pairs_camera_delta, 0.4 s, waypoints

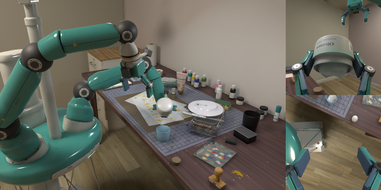R -18 -9 833, 15 80 58, 82 23 -52, 95. L 102 59 1055, -11 -11 -99, -99 -4 11, 74. Camera 1443, -1 -91 -41

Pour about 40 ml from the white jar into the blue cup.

R: position x=+0 y=+0 z=+0 | L: position x=+6 y=+1 z=-1 rotation rx=+0.8 ry=-2.9 rz=+6.7 grip=-10
